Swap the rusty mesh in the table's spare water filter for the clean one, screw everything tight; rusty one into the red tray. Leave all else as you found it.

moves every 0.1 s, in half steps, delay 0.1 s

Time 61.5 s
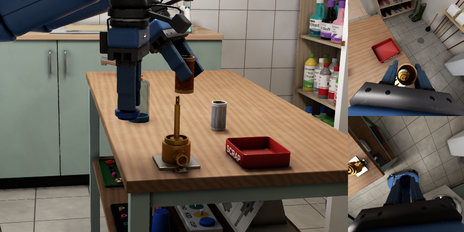C514 R479553483500600500484500401025e403519481 L509550546557576469452500412043e399522583

L607494522500492500500
L612498524500492500500
L610500523500492500500
L600500522
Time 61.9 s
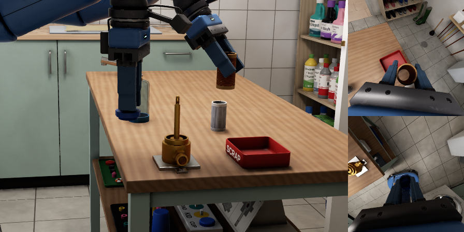C514 R479553483500600500484500401025e403519481 L533549551558577472457500410043e419517581

L573498516499496498500
L545498511501496497500
L519500505
L503498501500498500500
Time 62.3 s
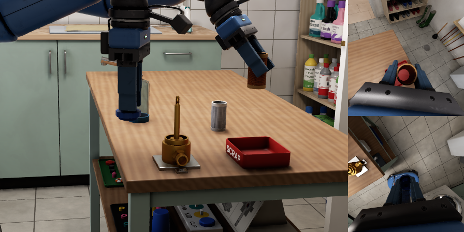C514 R479553483500600500484500401025e403519481 L548549554559576474460500408043e433510580

hold
hold
R500500500 L500502500
R500508500e500508500 L500510500e500508500
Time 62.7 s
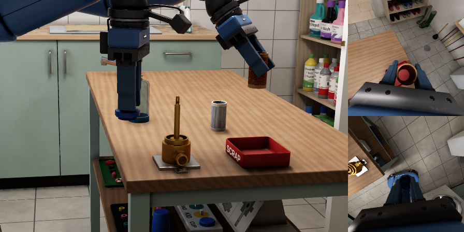C514 R479553483500600500484500401025e403519481 L548549554559576475460500408043e434509580

R500520500e500520500 L500518500e500520500
R500522500e500524500 L500522500e500524500
R500512500e500516500 L500514500e500516500
hold
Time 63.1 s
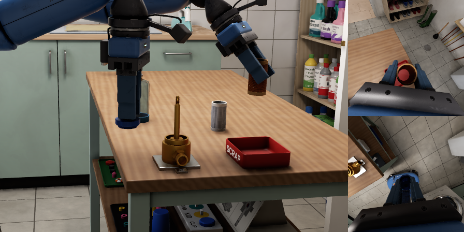C514 R479557483500600500484500401025e403522481 L548553554559576474460500408043e434513580

hold
L498506501
L498516501
L498532501
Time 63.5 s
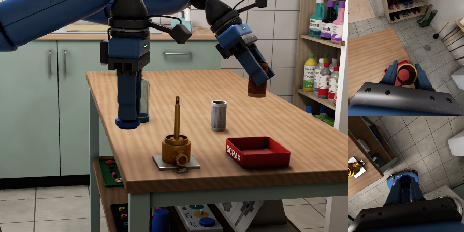C514 R479557483500600500484500401025e403523481 L548554555559576474460500408043e434513580

L499546503
L499554503
L498558504
L498558504
